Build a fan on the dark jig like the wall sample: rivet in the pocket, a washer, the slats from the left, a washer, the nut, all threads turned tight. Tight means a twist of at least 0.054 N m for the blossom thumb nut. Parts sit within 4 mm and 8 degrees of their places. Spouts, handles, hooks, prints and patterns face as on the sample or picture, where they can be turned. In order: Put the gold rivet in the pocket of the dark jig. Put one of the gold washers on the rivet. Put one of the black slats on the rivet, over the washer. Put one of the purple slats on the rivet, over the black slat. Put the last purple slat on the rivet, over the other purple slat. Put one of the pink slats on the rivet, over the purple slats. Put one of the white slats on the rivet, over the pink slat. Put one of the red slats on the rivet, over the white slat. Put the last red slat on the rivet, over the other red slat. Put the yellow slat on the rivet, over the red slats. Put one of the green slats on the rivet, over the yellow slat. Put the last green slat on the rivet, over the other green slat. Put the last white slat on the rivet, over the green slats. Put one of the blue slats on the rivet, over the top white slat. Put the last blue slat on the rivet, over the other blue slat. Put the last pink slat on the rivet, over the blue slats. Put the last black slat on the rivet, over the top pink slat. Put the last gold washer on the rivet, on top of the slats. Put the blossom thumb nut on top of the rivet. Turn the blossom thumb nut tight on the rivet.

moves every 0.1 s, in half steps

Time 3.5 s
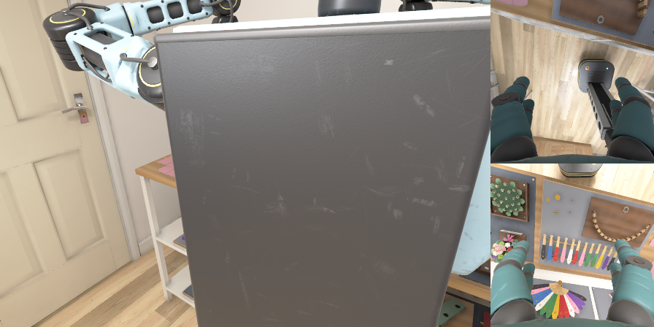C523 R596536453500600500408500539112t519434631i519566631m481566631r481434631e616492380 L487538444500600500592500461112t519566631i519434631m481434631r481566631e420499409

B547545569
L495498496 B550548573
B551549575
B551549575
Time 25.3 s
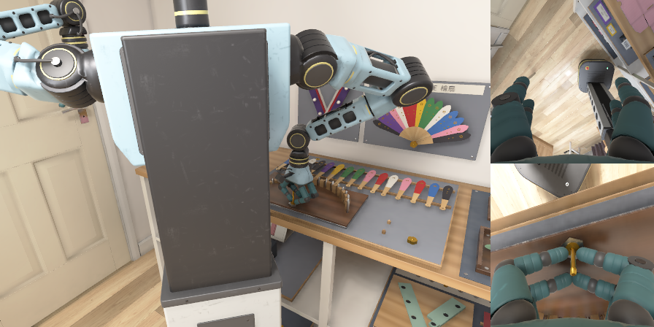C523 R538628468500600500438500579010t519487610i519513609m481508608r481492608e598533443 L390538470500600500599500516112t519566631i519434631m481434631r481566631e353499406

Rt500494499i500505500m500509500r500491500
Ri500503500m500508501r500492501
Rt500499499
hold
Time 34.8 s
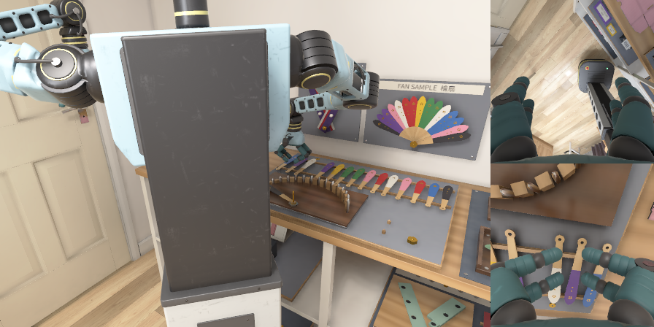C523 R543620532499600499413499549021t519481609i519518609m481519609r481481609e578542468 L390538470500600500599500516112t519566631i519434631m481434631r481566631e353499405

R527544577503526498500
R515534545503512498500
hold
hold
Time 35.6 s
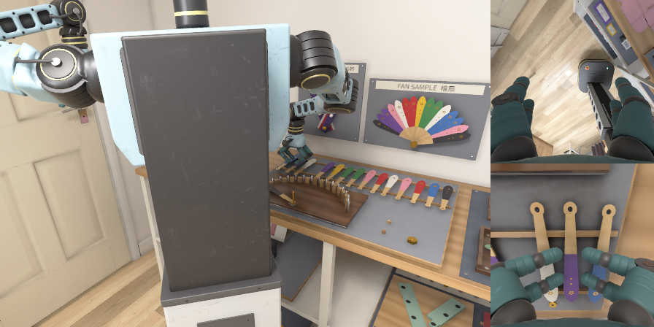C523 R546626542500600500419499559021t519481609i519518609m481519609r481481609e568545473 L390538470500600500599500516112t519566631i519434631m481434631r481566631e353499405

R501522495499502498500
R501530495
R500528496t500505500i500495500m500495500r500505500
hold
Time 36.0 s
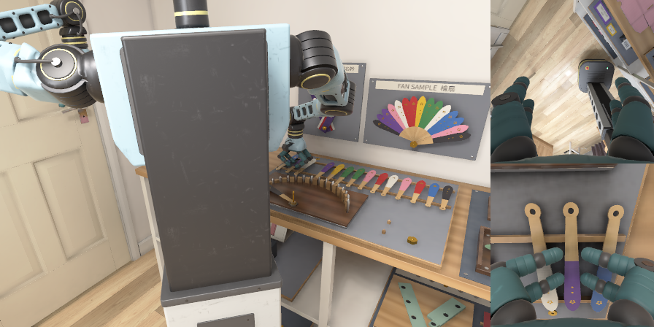C523 R547631542500600500420500560017t519483609i519517609m481517609r481483609e566547473 L390538470500600500599500516112t519566631i519434631m481434631r481566631e353499405

Rt500505500i500495500m500495500r500505500
R501500497t500505500i500495500m500495500
Rt500505500i500495500m500501500r500499500
Rt500500499i500497500m500501500
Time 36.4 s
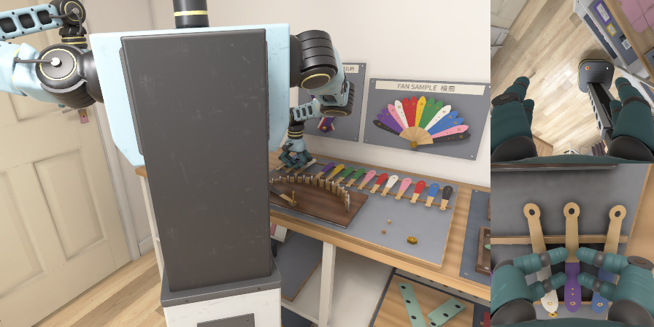C523 R547631542500600500420500560007t519489609i519512609m481515609r481485609e566547474 L390538470500600500599500516112t519566631i519434631m481434631r481566631e353499405

Rt500501498i500499498m500497498r500503498
Rt500501498i500497497m500495497r500505497
hold
R501498497t500502499m500497499r500504499
R500490496
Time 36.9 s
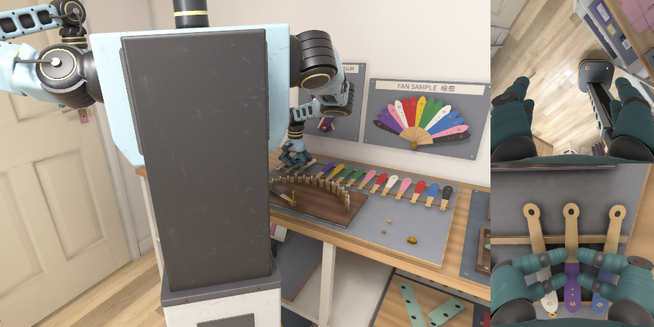C523 R547631542500600500420500560007t519488608i519511608m481513608r481486608e566547473 L390538470500600500599500516112t519566631i519434631m481434631r481566631e353499405

R499476491500496500500
R493460472501484502500
R486448448501468502500e564470471
R475442415500450500500
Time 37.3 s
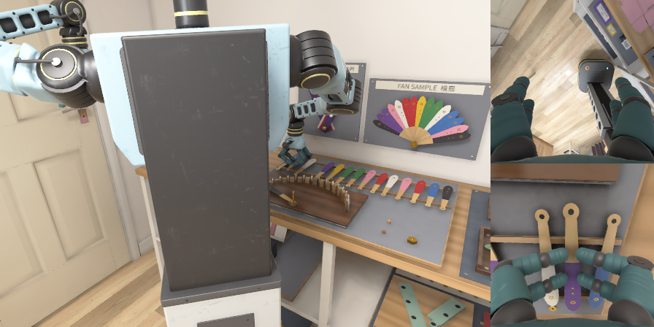C523 R546626539500600501416500554007t519488608i519511608m481514609r481486609e572545471 L390538470500600499599500516112t519566631i519434631m481434631r481566631e353499405

R466442388500436500500
R461452367497430499500
R458462358498426501500
R458474353496426500500
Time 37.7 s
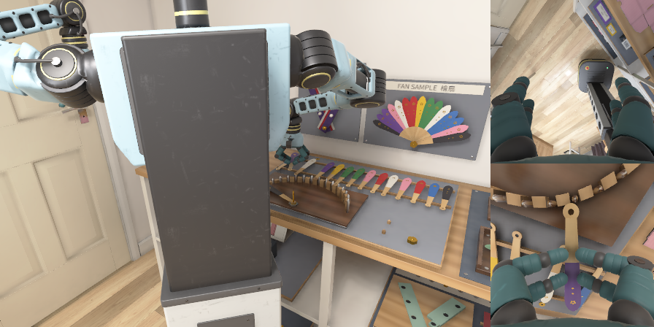C523 R540619521501600501403500522007t519488608i519511608m481514609r481486609e584539463 L390538470500600499599500516112t519566631i519434631m481434631r481566631e353499405

R455480352497426502500
R454484351496426500500
R456486354498428501500
R461492367497440499500
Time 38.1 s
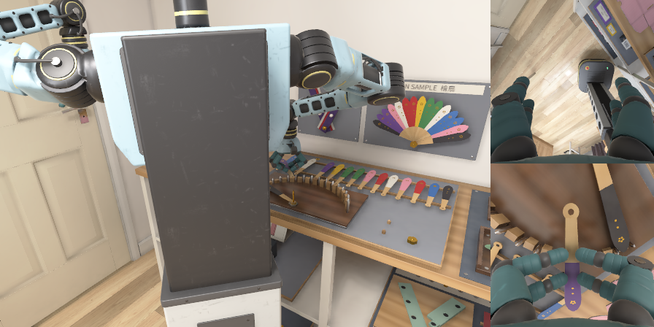C523 R533616498501600501401501483007t519488608i519511608m481514609r481486609e592535455 L390538470500600499599500516112t519566631i519434631m481434631r481566631e353499405

R466496388498454501500
R473502407498468501500
R478506427498480501500
R485508451
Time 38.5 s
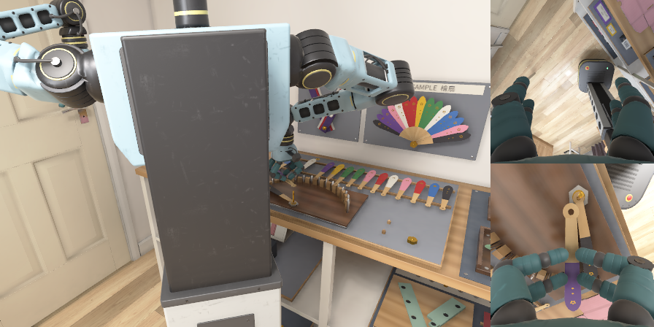C523 R529616483500600501407501462007t519488608i519511608m481514609r481486609e594535452 L390538470500600500599500516112t519566631i519434631m481434631r481566631e353499406

R493504472
R497502488
hold
hold
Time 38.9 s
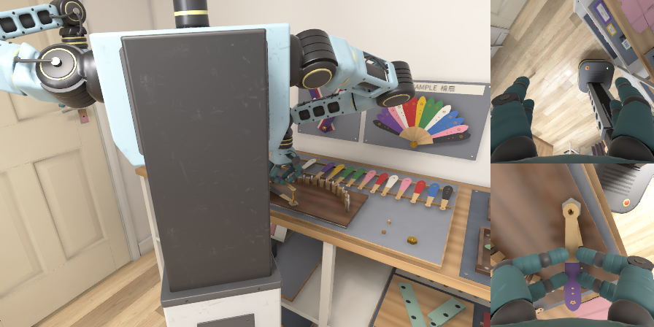C523 R528616479500600500408500461007t519488608i519511608m481514609r481486609e594535451 L390538470500600500599500516112t519566631i519434631m481434631r481566631e353499406

hold
R501506497
R502512499498500501500
R502524499
R502532499
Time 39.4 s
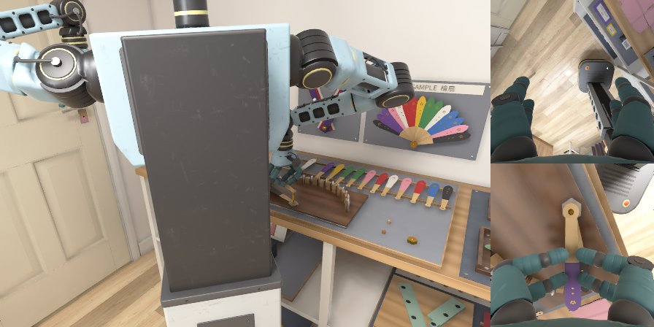C523 R528618479500600500408500461007t519488608i519511608m481514609r481486609e594536451 L390538470500600500599500516112t519566631i519434631m481434631r481566631e353499406

R499544498
R501552497i500498499r500503498
R501544497t500501500i500499500m500499500r500501500
R501528497t500499500i500501500m500501500r500499500
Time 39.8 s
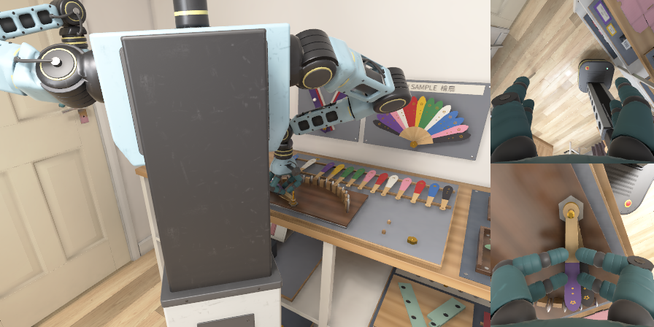C523 R528625479500600499408500461007t519488608i519511608m481514609r481486609e592539452 L390538470500600500599500516112t519566631i519434631m481434631r481566631e353499406

Rt500496500i500503500m500504500r500496500
Rt500494500i500505500m500506500r500494500
R499502498i500506500m500504500r500496500
Rt500497500
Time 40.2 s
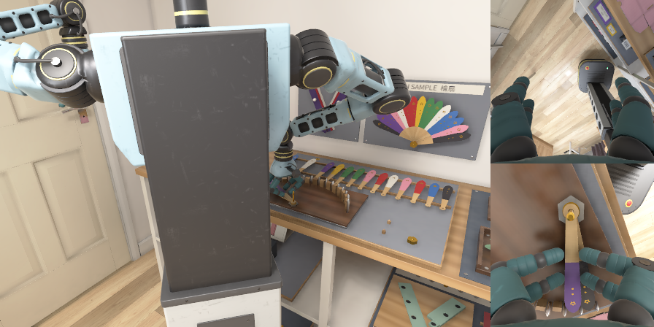C523 R528627479500600499408500461017t519483609i519516608m481518609r481482609e592540452 L390538470500600500599500516112t519566631i519434631m481434631r481566631e353499406

hold
Ri500502501
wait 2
R504488502500502500500
R510474508500508500500
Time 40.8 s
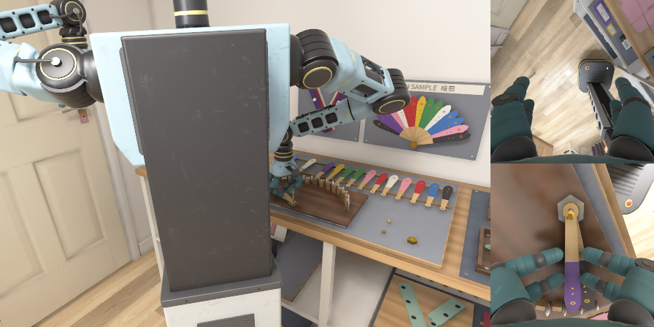C523 R528627479500600499408500461020t519482608i519519609m481518609r481482609e592540452 L390538470500600500599500516112t519566631i519434631m481434631r481566631e353499406

R531460528500524500500t500499501
R555454554502544499500
R579458579502562499500
R594466596500572500500
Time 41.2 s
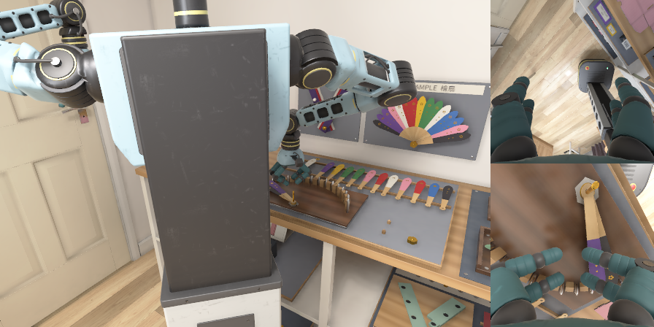C523 R536620488500600500401500483021t519481609i519519609m481518609r481482609e594535450 L390538470500600500599500516112t519566631i519434631m481434631r481566631e353499406

R603478604500578500500
R606486609500580500500e503482505
R607492611502580499500e496490514
R607498611502580499500
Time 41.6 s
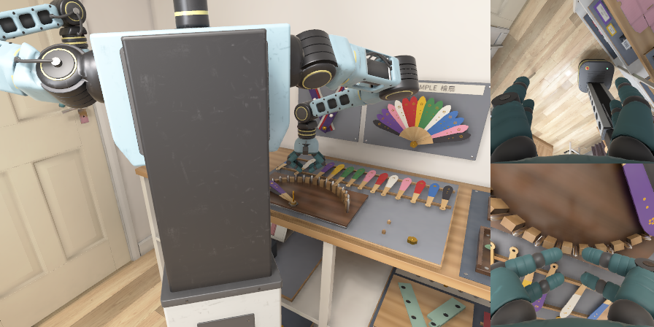C523 R552618505500600499403500526021t519481609i519519609m481518609r481482609e596531450 L390538470500600500599500516112t519566631i519434631m481434631r481566631e353499406

R608512608502574499500
R602528602502564499500
R586544586502546499500
R564552565502528499500
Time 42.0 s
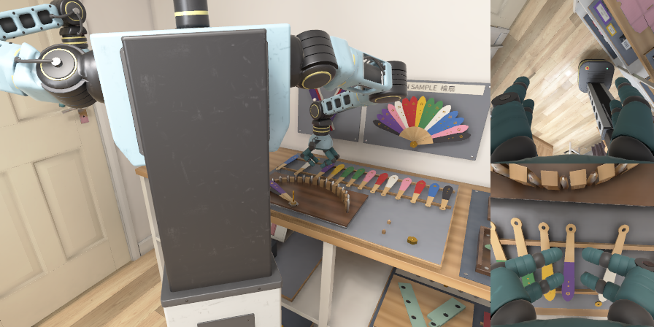C523 R567622521499600499417500556021t519481609i519519609m481518609r481482609e592534455 L390538470500600500599500516112t519566631i519434631m481434631r481566631e353499405

R538542538
hold
hold
hold
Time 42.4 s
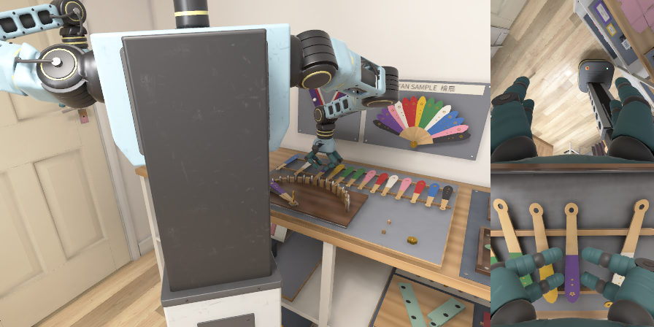C523 R571627525499600499420500559021t519481609i519519609m481518609r481482609e589538458 L390538470500600500599500516112t519566631i519434631m481434631r481566631e353499405

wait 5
R499498498
hold
hold
R499508498
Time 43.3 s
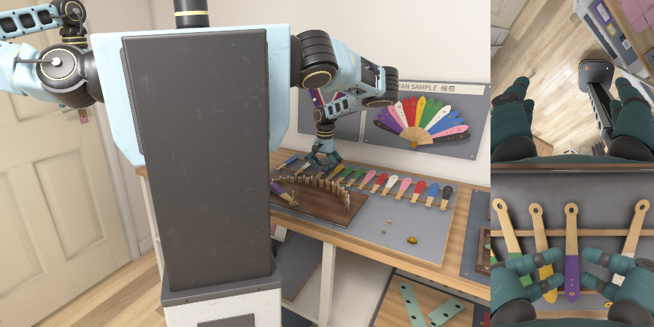C523 R571627525500600500419500559021t519481609i519519609m481518609r481482609e589538458 L390538470500600500599500516112t519566631i519434631m481434631r481566631e353499405

R499518498502502499500
R499526498
R498528497t500505500i500495500m500495500r500505500
hold
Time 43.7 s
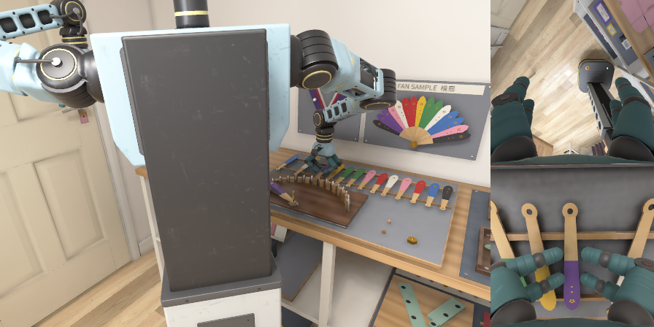C523 R571631525500600500420500560017t519483609i519517609m481517609r481484609e588539459 L390538470500600500599500516112t519566631i519434631m481434631r481566631e353499405

R501506497t500505500i500495500m500495500r500505500
Rt500505500i500495500m500495500r500501500
Rt500505500i500495500m500501500r500499500
Rt500505500i500495500m500501500
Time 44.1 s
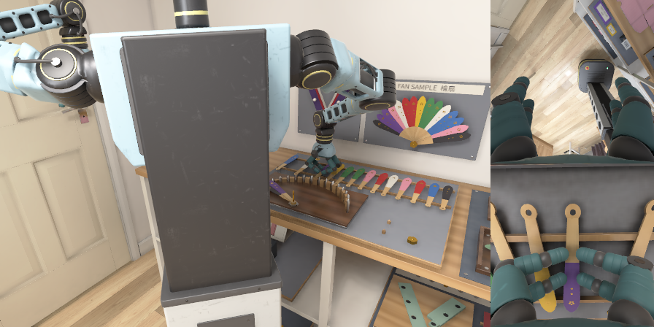C523 R571631525500600500420500560007t519489609i519512609m481513609r481486609e587540459 L390538470500600500599500516112t519566631i519434631m481434631r481566631e353499405

Rt500499500i500495500
Rt500502498i500498498m500497499r500503499
Rt500503497i500496496m500494497r500505497
R501500497t500504497
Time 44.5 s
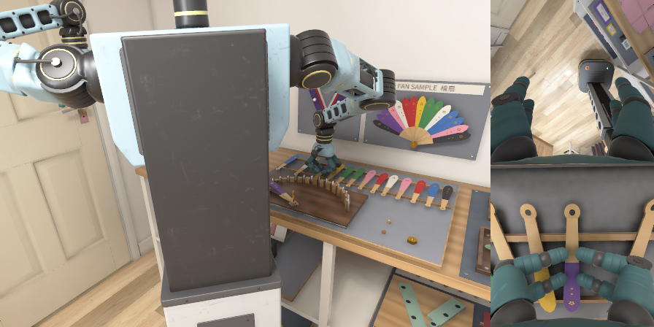C523 R571631525500600500420500560007t519489609i519511609m481513609r481486609e587540459 L390538470500600500599500516112t519566631i519434631m481434631r481566631e353499406

R501490497m500496498r500504498
R498478497500498500500
R490458487500490500500
R479442475500478500500
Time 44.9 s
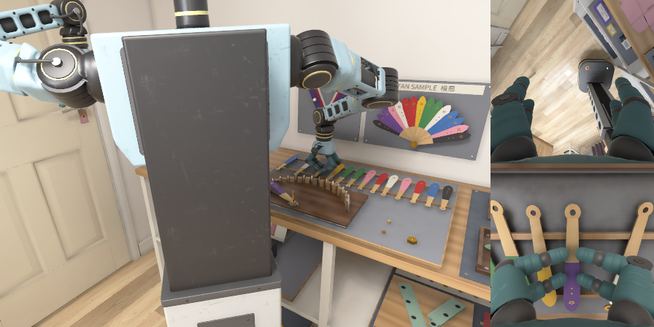C523 R570627524500600501418500558007t519489609i519511609m481513609r481486609e589538458 L390538470500600499599500516112t519566631i519434631m481434631r481566631e353499405

R458432453500462500500
R439434432500450500500
R420448412498444501500
R411466399497442499500
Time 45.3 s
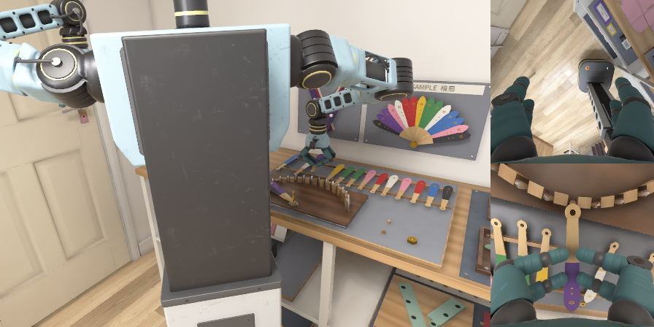C523 R561618514500600501407500535007t519489609i519511609m481513609r481486609e594532453 L390538470500600499599500516112t519566631i519434631m481434631r481566631e353499405

R405480394497442499500
R404486392498442501500
R402488393498442501500
R402490393498444501500
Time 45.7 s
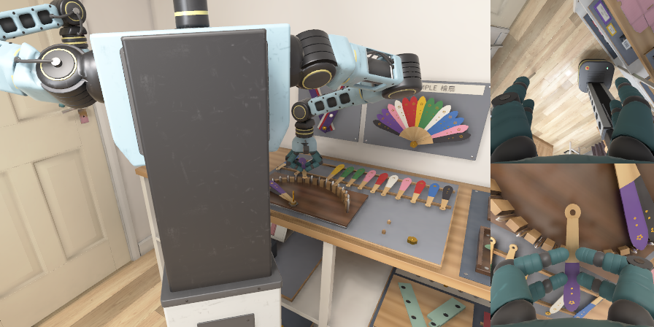C523 R546615498501600501400501505007t519489609i519511609m481513609r481486609e597530449 L390538470500600499599500516112t519566631i519434631m481434631r481566631e353499406

R407492397498448501500
R415496406498454501500e493512509
R430502421498464501500e489514513
R446508439498476501500
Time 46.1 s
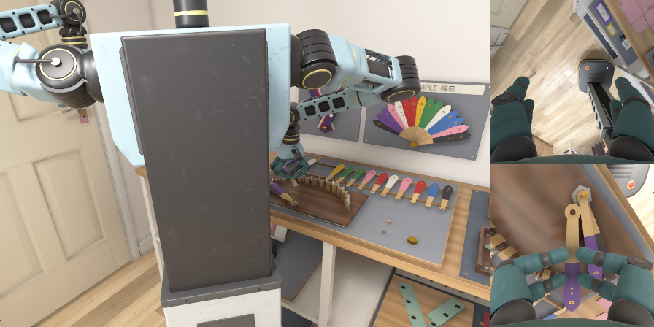C523 R534615485501600501401501483007t519489609i519511609m481513609r481486609e596532450 L390538470500600500599500516112t519566631i519434631m481434631r481566631e353499406

R466508462
hold
hold
hold
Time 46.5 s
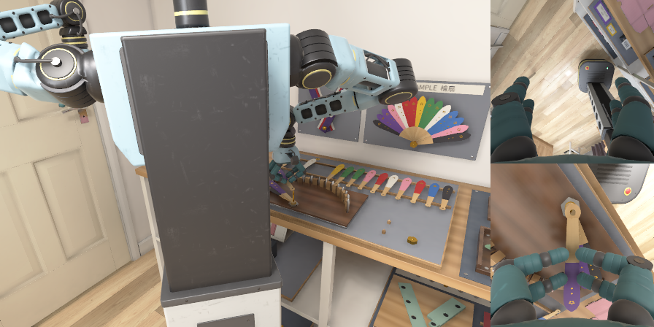C523 R530616480500600500403501478007t519489609i519511609m481513609r481486609e595534451 L390538470500600500599500516112t519566631i519434631m481434631r481566631e353499406

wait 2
R503500498501496502500
R505500497
R504500495499496503500
R504500495
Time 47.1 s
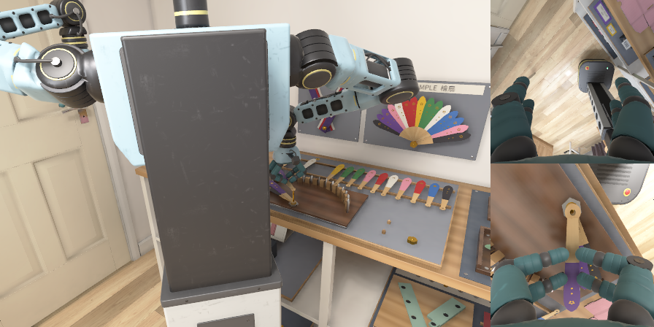C523 R530616480500600500403500476007t519489609i519511609m481513609r481486609e595533450 L390538470500600500599500516112t519566631i519434631m481434631r481566631e353499406

R502500496500498500500t500503499m500495497
R502500499
hold
hold
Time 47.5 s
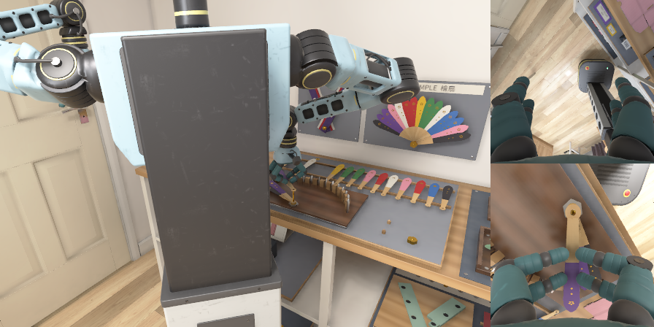C523 R530616480500600500403500475007t519489610i519511609m481513609r481486609e595533450 L390538470500600500599500516112t519566631i519434631m481434631r481566631e353499406

R499504498
R499512498
R499522498499500498500
R501530497
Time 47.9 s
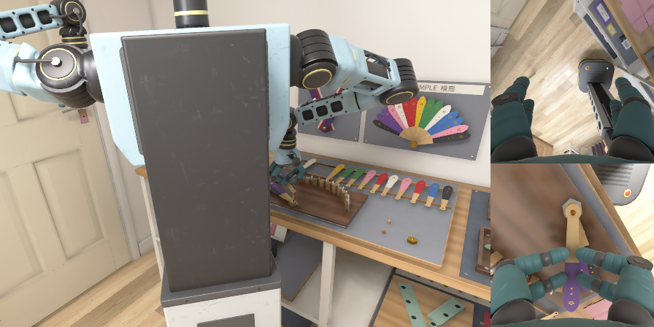C523 R530618480500600500403500475007t519489610i519511609m481513609r481486609e595534450 L390538470500600500599500516112t519566631i519434631m481434631r481566631e353499406

R501542497
R501550497t500502498i500497498m500496497r500503498
R501544497t500501499i500499499m500499499r500501499
R502528499t500499500i500501500m500501500r500499500
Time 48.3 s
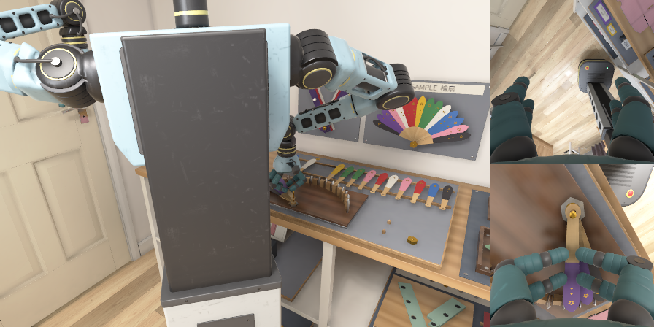C523 R530625480500600500403500475007t519489610i519511609m481513609r481486609e593537451 L390538470500600500599500516112t519566631i519434631m481434631r481566631e353499406

Rt500497500i500504500m500504500r500496500
R502504499t500494500i500506500m500506500r500494500
Rt500493500i500506500m500505500r500496500
hold
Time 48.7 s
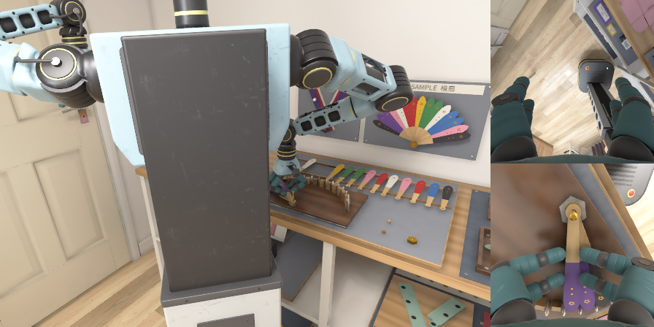C523 R530626480500600500403500475016t519484610i519516609m481517609r481481609e593538451 L390538470500600500599500516112t519566631i519434631m481434631r481566631e353499406

hold
hold
R502488499
R507478500500502500500
